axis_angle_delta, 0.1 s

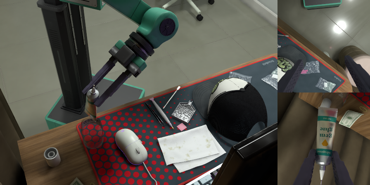R 282 -502 966, -44 -74 -50, 90 -36 -25, 29. L 468 -16 1059, 0 0 -100, 0 100 0, 80. Camera 507 -878 1469, -19 63 -75, 94 33 4

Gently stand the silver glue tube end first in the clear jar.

right position: 0.0 -0.2 -1.3; rotation: -0.50 0.34 -0.80 2.0; gripper: 2.8
left position: 0.0 0.0 0.0; rotation: -0.94 -0.28 -0.18 0.1
